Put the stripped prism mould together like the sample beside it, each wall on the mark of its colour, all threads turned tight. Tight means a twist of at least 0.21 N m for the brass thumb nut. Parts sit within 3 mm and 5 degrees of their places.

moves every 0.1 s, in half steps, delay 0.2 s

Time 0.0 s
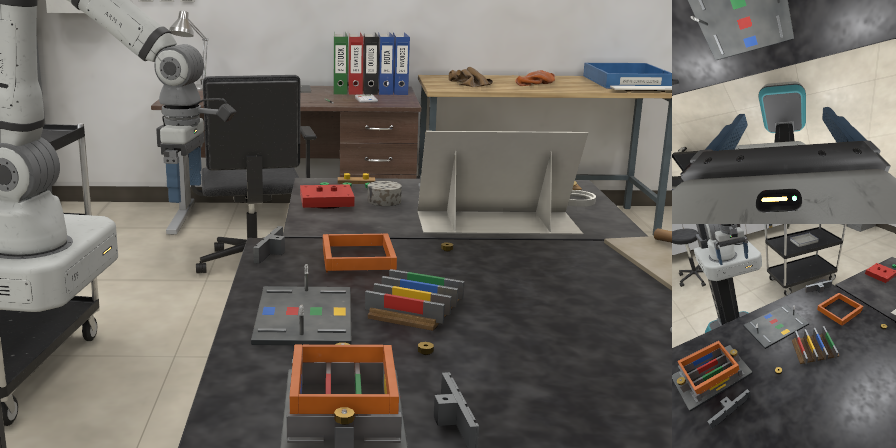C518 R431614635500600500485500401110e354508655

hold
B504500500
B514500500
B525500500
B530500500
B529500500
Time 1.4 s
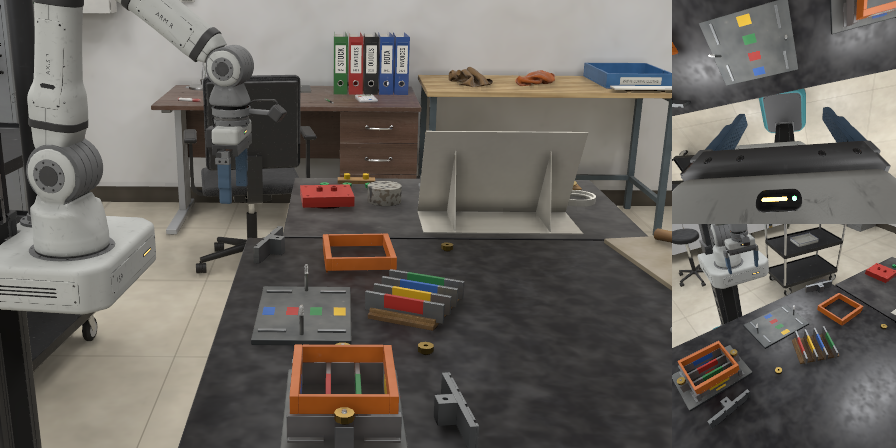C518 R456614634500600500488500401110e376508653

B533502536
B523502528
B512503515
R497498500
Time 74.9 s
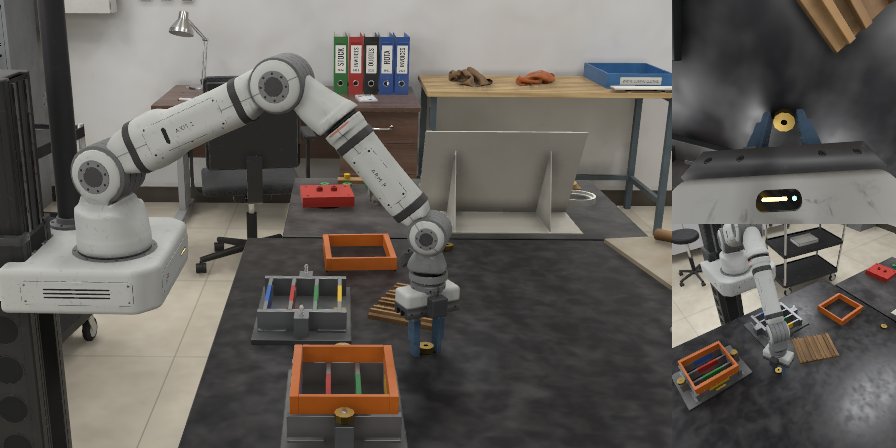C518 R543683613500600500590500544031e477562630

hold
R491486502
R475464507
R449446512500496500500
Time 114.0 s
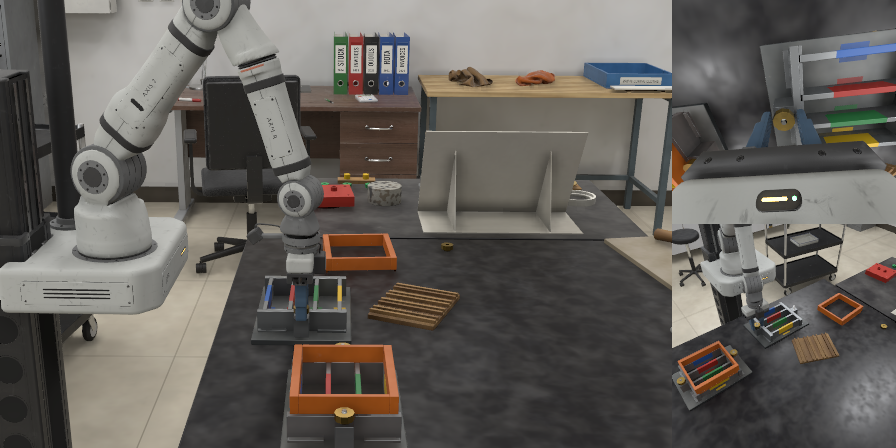C518 R485671625500600500502500600036e449528636

R499500498500402500500
R500500500500396500500
R500500500500396500500
R500500500500396500500
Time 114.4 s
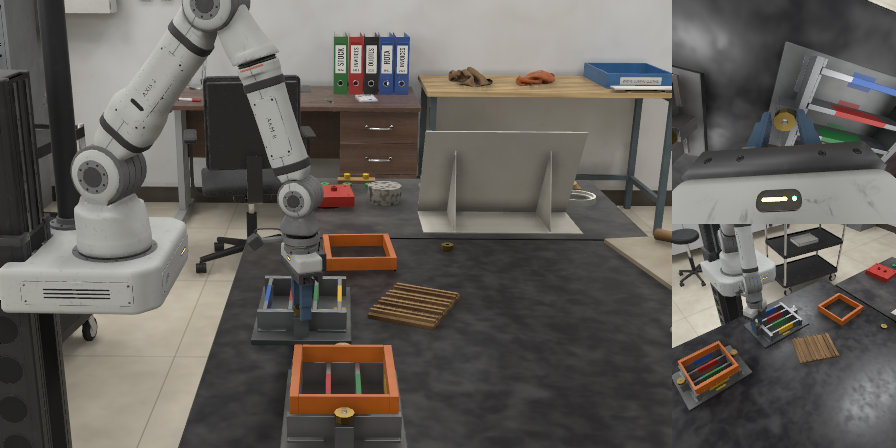C518 R485671625500600500456500590036e449528636

R499500498500396500500
R500500500500398500500
R500500500500430500500
R500500500500472500500
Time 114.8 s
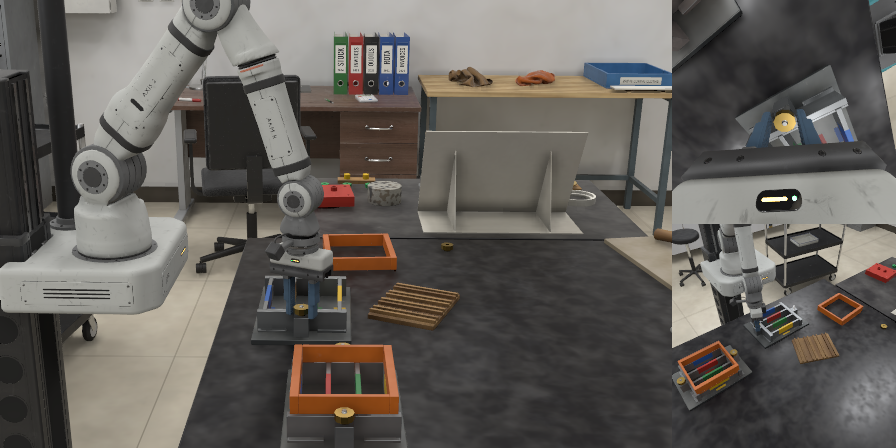C518 R485671625500600500406500533036e449528636

hold
hold
R498500501500500500464
hold
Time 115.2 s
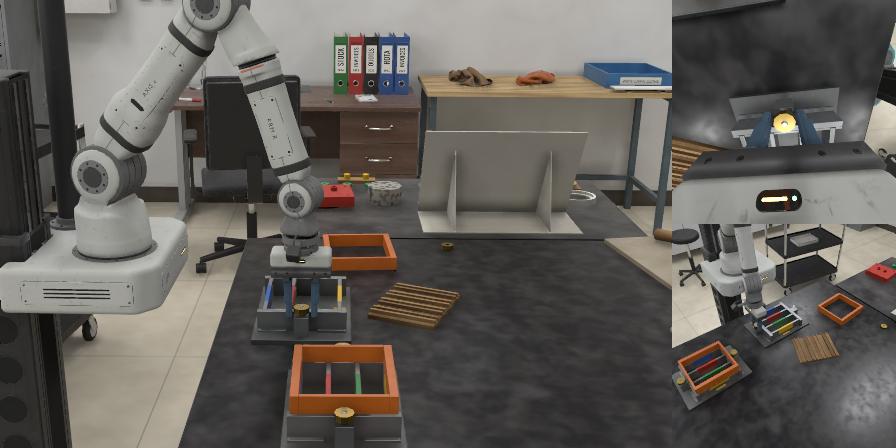C518 R485671625500600500400500502036e449528636

hold
hold
hold
hold
R502498499500506500500
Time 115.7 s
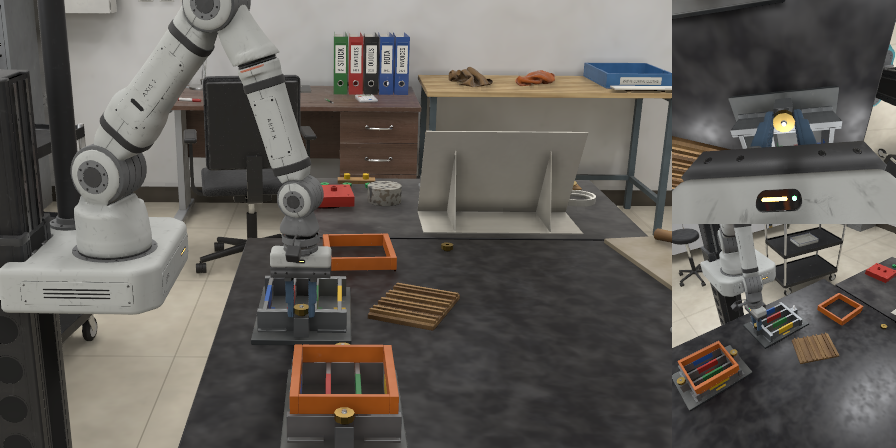C518 R485671625500600500400500501028e449528636

R502498499500512500500
R502500499499522498500
R500500500499534498500
R500500500500534500500
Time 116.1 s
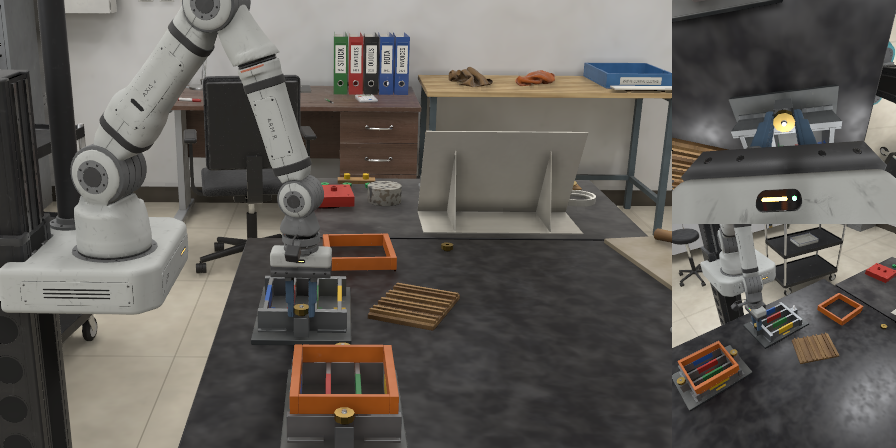C518 R485671625500600500400500505028e449528636

R500500500500522500500
hold
hold
hold
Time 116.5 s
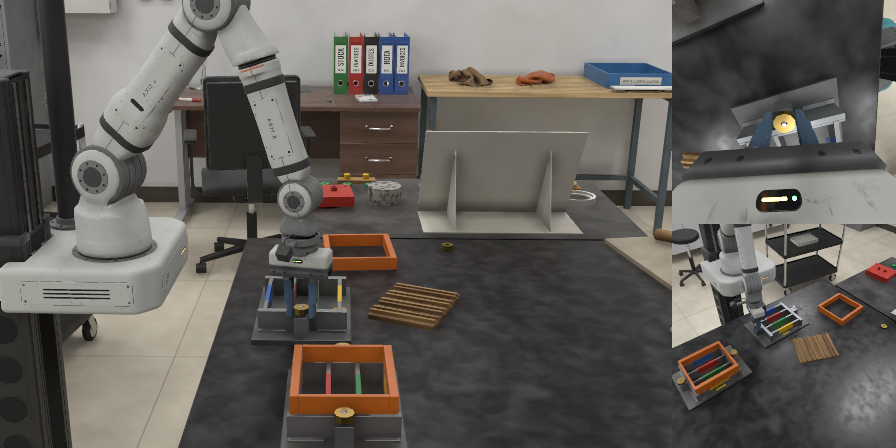C518 R485671625500600500402500521032e449528636

R500500500500500500500
hold
hold
hold
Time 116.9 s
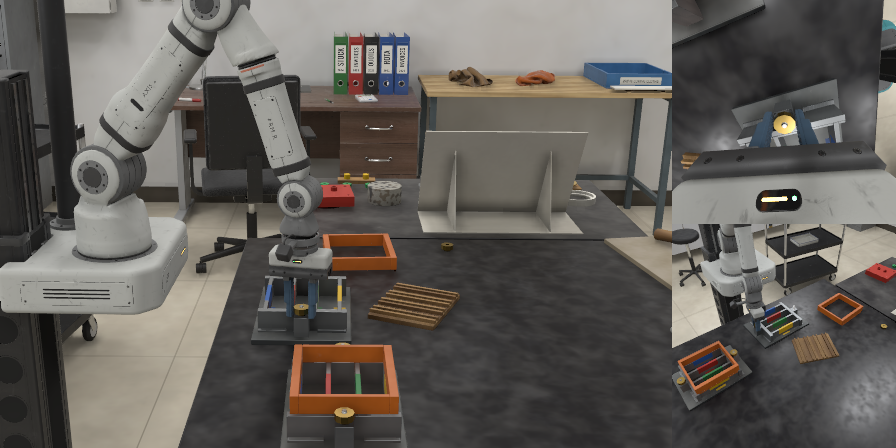C518 R485671624500600499402500520031e449528636

R501500504502504499510
R502500506503506500507
hold
R501500504
R498500501500504500500
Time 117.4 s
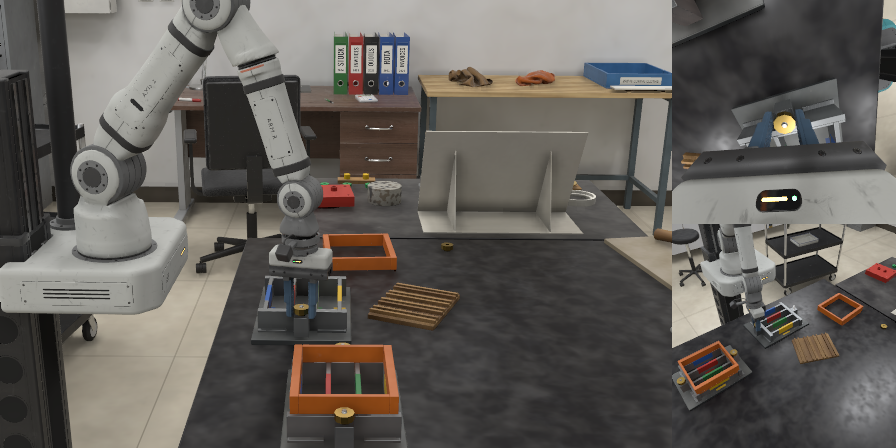C518 R485671625500600500402500522037e449528636

hold
hold
R498496501
R498494501
